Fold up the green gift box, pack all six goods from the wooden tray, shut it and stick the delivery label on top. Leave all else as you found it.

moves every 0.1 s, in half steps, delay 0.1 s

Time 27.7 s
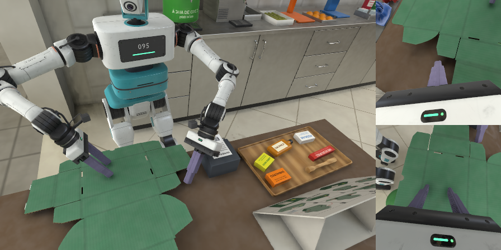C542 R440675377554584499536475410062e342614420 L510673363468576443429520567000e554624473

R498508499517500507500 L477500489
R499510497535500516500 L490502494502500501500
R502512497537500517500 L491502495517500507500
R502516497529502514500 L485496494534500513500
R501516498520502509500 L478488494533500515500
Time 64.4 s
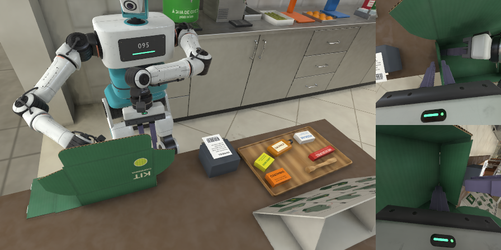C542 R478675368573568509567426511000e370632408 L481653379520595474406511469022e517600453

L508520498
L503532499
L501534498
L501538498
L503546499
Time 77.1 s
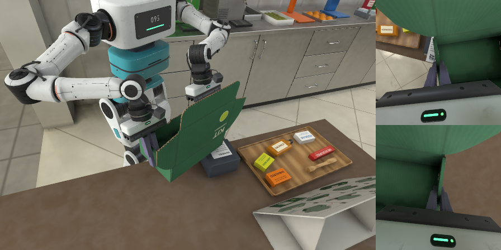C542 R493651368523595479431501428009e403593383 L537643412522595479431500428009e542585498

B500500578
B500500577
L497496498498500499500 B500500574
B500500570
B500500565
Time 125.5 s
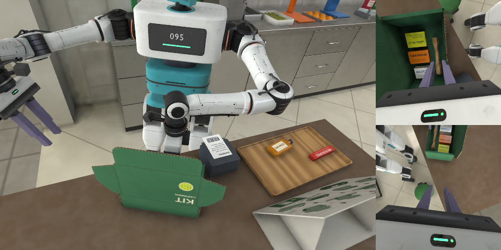C542 R411624364536593499485505401037e377587435 L504652370498600498500502600024e576591387

L606480525499430506504
L618500527499422506500
L620502528499418506500
L620502528499418506500
L620502528498418503504
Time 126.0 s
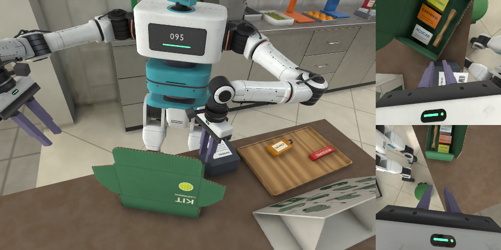C542 R411624364536593499485505401037e377587435 L533651377495600493437502577028e608591403

L622502525496418502500
L622504521495418501500
L625504515495416501500
L627502512493416500504
L629500513492418498500
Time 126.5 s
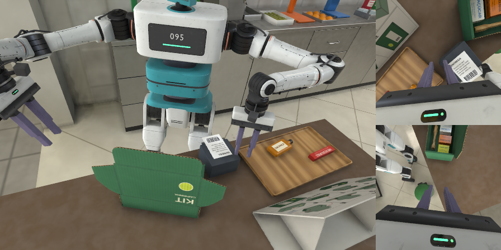C542 R411624364536593499485505401037e377587435 L568652382501599485400502508036e631585431

L629502517494418499500
L627502525494418499500
L624502533493418496504
L621502543494416494500
L618502548497416494500e503476574
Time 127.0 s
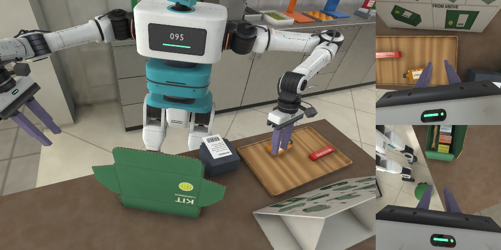C542 R411624364536593499485505401037e377587435 L603652389516598485425502433040e637574458

L617500545498418492500
L620500540498418492503
L621502538499416490500
L621502534499416490500
L621502531499418490500
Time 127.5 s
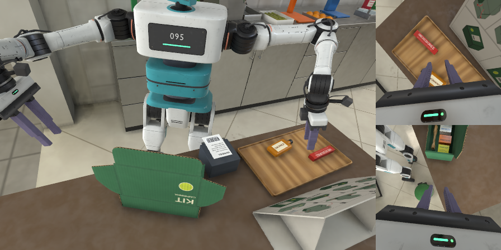C542 R411624364536593499484505401037e377586435 L637653400529596501497502400043e637570469

L613506529499422490503
L584520519500440493500
L551532511500464496500
L526526506500482496500
L511512502499494497500
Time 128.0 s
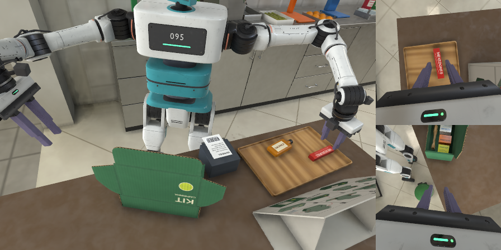C542 R411624364536593499484505401037e377586435 L657658405530594516545501411046e637571466

hold
hold
hold
L500536500
L502570501
L502572501
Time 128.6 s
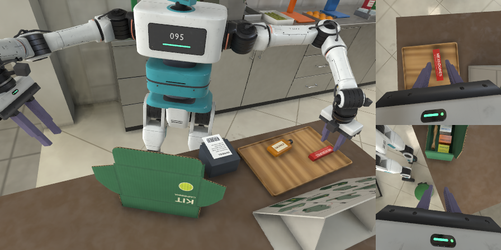C542 R411624364536593499485505401037e377586435 L657664405530594516545501411046e637572463

L500556500
L498530499
L500510500
hold
L500498500500500500460
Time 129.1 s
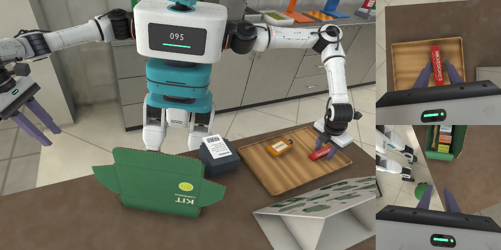C542 R411624364536593499485505401037e377586435 L657674405530594516545501411046e637573460

L500498500500500500460
L500500500500500500460
hold
L500500500500500500466
hold
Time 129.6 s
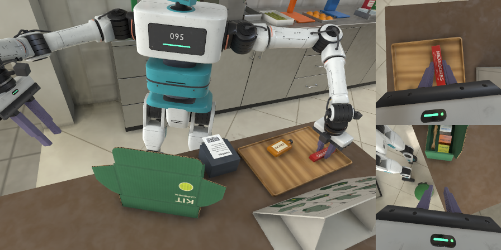C542 R411624364536593499485505401037e377586435 L658674405530594516545501411026e637573460

L500496500
L500472500e501500519
L500446500
L500438500
L500444500
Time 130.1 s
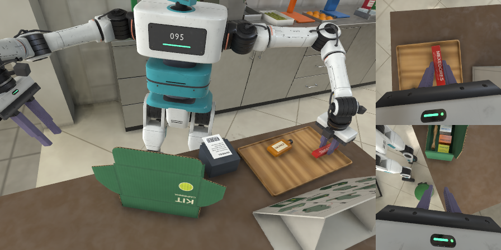C542 R411623364536593499485505401037e377586435 L657664405530594515545500411026e637572464

L500466500
L500486500
hold
hold
hold
L473474491500514500500
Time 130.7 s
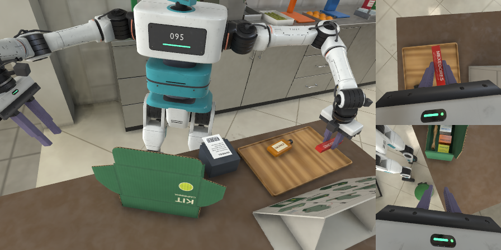C542 R411624364536593499485505401037e377586435 L658659405530594516545501411026e637572466

L440454479500530500500
L410464471500542500500
L389486463500552500500
L379498457502558501500
L377498456502560501500
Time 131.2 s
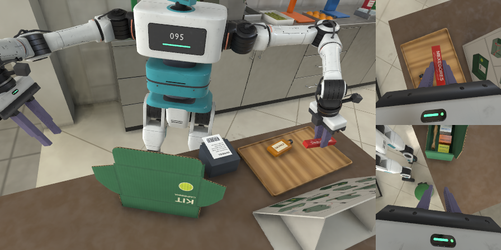C542 R411624364536593499485505401037e377586435 L635652398534594503510500400026e637572463

L378498454501558503500
L378498452501558503500
L378498447499558502500
L378498443499558502500
L376498443500558500500
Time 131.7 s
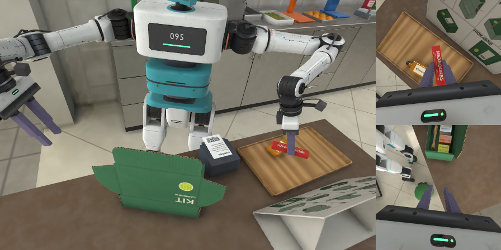C542 R411624364536593499485505401037e377586435 L598652383529594483449501414026e635581442

L373498447500560500500e464530400
L369498458499560502500e457524408
L369496467499558502500e453526414
L372498476499556502500e445524419
L374498477499556502500
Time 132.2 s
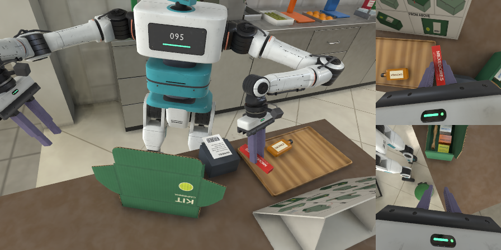C542 R411623364536593499484505401037e377586435 L565651373518594471413501450026e622589416

L373498475501554503500
L375498469502550501500
L377498461499544502500
L378498454499538502500
L380502448499532502500e411502446
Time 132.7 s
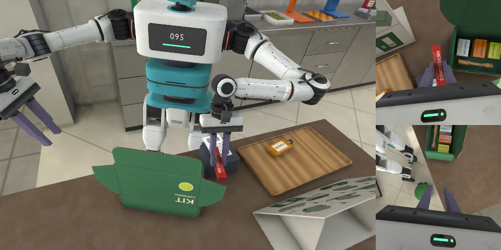C542 R411624364536593499484505401037e377586435 L530650365502594467400501495026e599594397

L391512445499528502500e414502457
L426546452497520501500e443518478
L465580465496510502500
L491580481498504503500
L501562494499500502514
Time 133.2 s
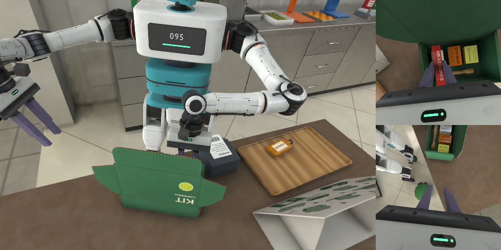C542 R411624364536593499485505401037e377586435 L509664353496594467401501515026e585599392

L503534499499498502509
L502512501
L503502499500500500500
hold
hold
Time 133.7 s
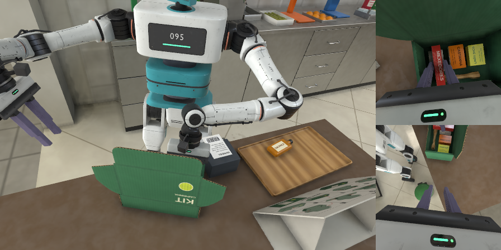C542 R411624364536593499485505401037e377586435 L509669353496594467401501515035e585602392

hold
hold
L498448503
L504402509500502500505
L537412528500510500500
L575448546500518500509
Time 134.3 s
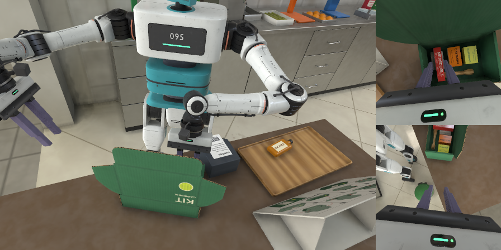C542 R411624364536593499485505401037e377586435 L514653357493594466402500520035e590595392

L600476554500524500500
L611494556503526499506
L615502553503528499500
L616504547501528498505
L618502539501526498500
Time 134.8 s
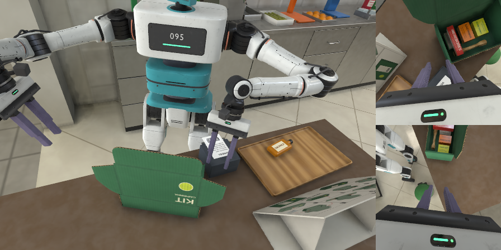C542 R411624364536593499485505401037e377586435 L542651370486594468409501542054e622589417

L620504536503526499504
L623504539502526501500
L622504548500526500505
L619504565501528498500e523444650
L614504578501528498505e504450648
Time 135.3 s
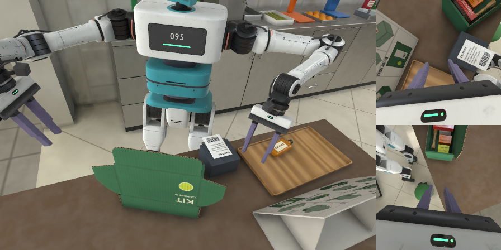C542 R411624364536593499485505401037e377586435 L576652383479594474423500563063e637575458

L606504585500526500500
L601504589501526498504
L600504586501528498500
L597508575501526498500e471488578
L575524553501520498500
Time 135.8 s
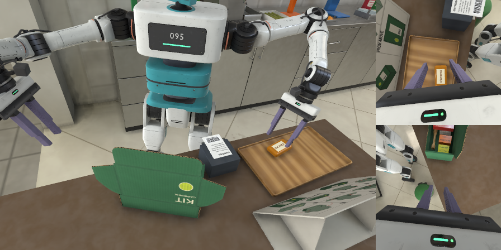C542 R411624364536593499485505401037e377586435 L605653405473594479440501580072e631566490

L550536534501514498500
L528526516503508499500
L511512504
hold
hold
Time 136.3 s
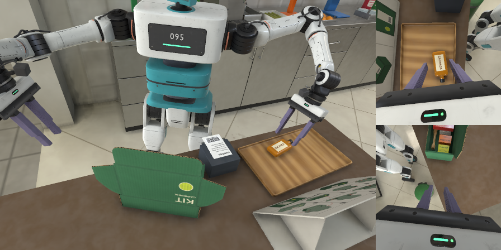C542 R411624364536593499484505401037e377586435 L612658410471594482446500584072e631566492

L500500500
hold
L500506500
L501536503
L501566503498502499500
L500570500
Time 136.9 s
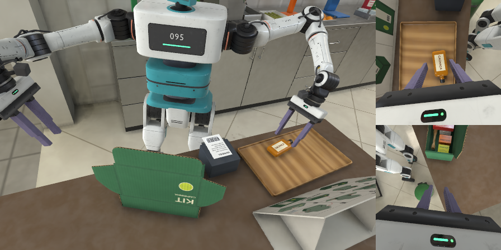C542 R411624364536593499485505401037e377586435 L612664410472594482446500584072e632567489

L502556501e511516474
L499530502e505512491
L500508500
hold
L500498500500500500460
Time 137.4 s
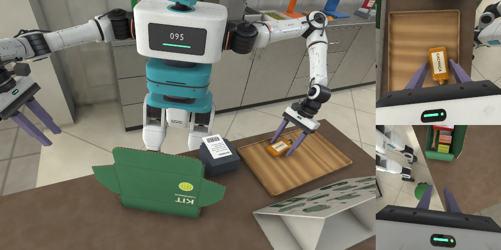C542 R411624364536593499485505401037e377586435 L612674410472594481447501585072e633569485

L500500500500500500460
L500500500500500500460
hold
hold
L500500500500500500460
L500496500500500500490
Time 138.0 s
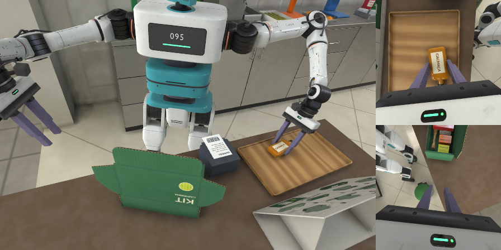C542 R411624364536593499485505401037e377586435 L612674410472594481447501585055e633569485

L500472500500500500490
L500446500500500500490
L500436500
L500442500
L500464500
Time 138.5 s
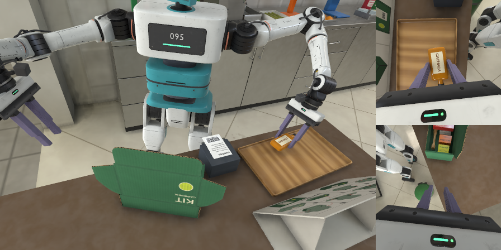C542 R411624364536593499485505401037e377586435 L612660410472594481447501585055e631566491

L498486499
L500496500
hold
hold
hold
L475474488500492500500e499500502
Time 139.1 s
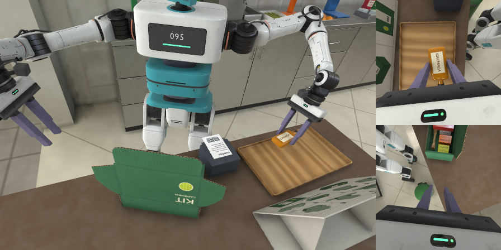C542 R411623364536593499485505401037e377586435 L611659410472594481446500584055e631566492

L447452476500486500500e499496497
L423462457500480500500e511498474
L408484439500474500500e524508440
L409494414499470502500e532524398
L414496397499470502500e533540376
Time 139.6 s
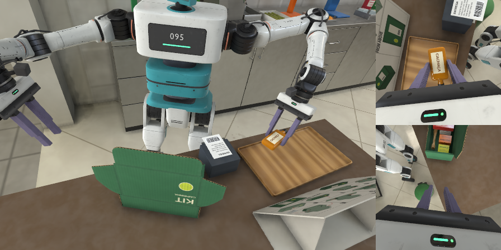C542 R411623364536593499484505401037e377586435 L591652396477594476430501571055e635568478

L404494398499470502500e519552353
L387494408499468502500
L373494428499468502500
L365494446499470502500
L363494469497472501500
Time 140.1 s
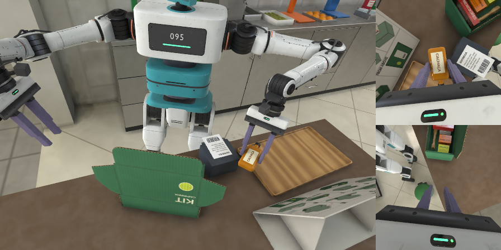C542 R411623364536593499484505401037e377586435 L559651374484594471413500549055e632584434

L367494485497474501500e420544359
L376496495499478502500e410532376
L385498495502480501500
L391498485502482501500
L393498472499486502500
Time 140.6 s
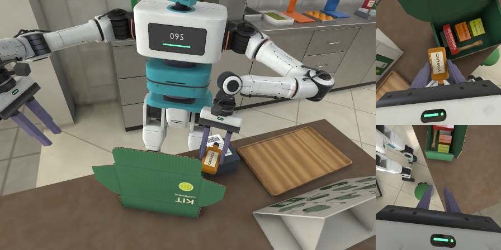C542 R411624364536593499484505401037e377586435 L525650370491594468404501529055e605594401

L392498458499488502500
L392500446499488502500
L393504442499488502500
L400514441497488501500
L429546454497492501500
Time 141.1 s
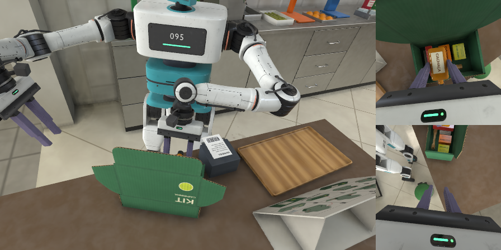C542 R411624364536593499484505401037e377586435 L496652357496595468401501516055e573596388

L464576467
L488578484498500503500
L499560495499500502514
L502534501499500502508
L502510501
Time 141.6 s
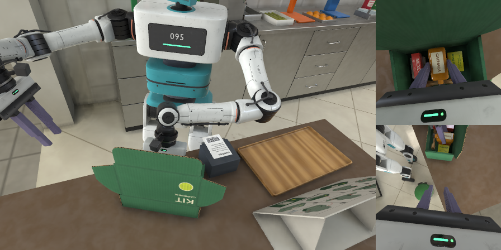C542 R411624364536593499485505401037e377586435 L491668352496594466401501514055e567604389

hold
hold
hold
hold
hold
L500454500
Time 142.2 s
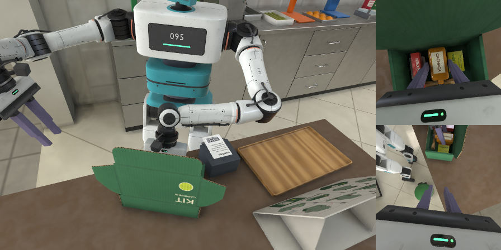C542 R411624364536593499484505401037e377586435 L491668352495594467401500515063e568604389

L503408502501502498500e504452486
L515390502502512497497e515438486
L532394498505526496500
L552404494510544492500
R505500496 L571416490512560488500
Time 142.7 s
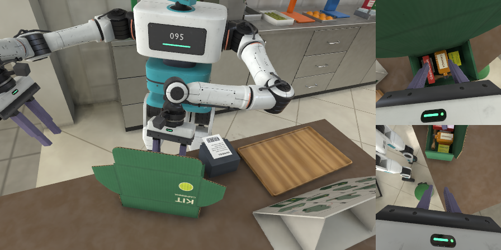C542 R411624364536593499485505401037e377586435 L498641352493595471406503534060e576589387

R527496478 L581424487513568486487
R549492459 L588430484515574486480
R562492450 L589436475516580484500
R565492448 L583442465515584483500
R564492450 L564454450515584483500e482448494
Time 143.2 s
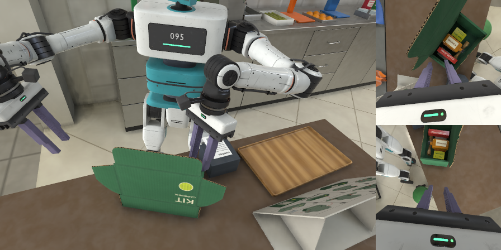C542 R424622354536593499485505401037e386585423 L521622346491599490454505589040e588577390

R560492452 L547466432514584485500e449448484
R554492455 L530478429513574486500
R546494462499500502500 L516490437509558489497
R530494476 L508496458503536490500
R513498489 L504498481499516495500
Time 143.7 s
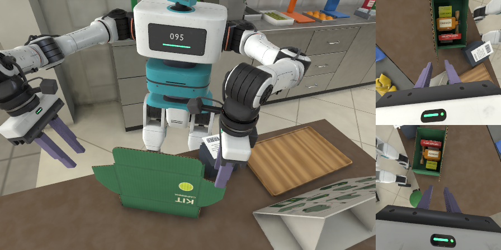C542 R438620343535594499485505401037e399581413 L529616329500600504514496599040e571568386

R504498498498500499500 L500500493
R501500498
hold
L500502500
hold
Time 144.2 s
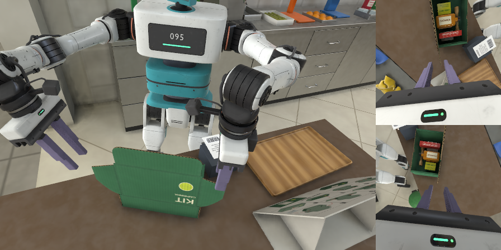C542 R438620342536593499485505401037e399581412 L529617329501600503514497599037e570567386

hold
R511524502 L503530502500502500500
R520548502 L504560505
R525558501 L505566503
R525558501497502501500 L505554503497500501462
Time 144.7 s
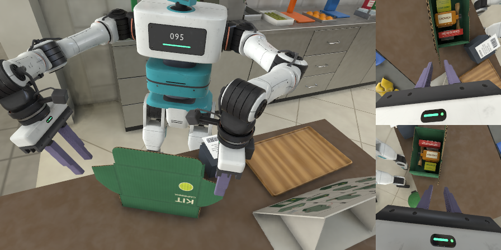C542 R443630342535594499485504401037e399586413 L530628329501600503515497599037e574573386

R523554500 L502530504
R521542500498502499463 L500508504500494500500
R512524500 L500500516498464499500
R502508504500504500500 L500500532496432500500
R505498519499530502500 L497500540495416501500
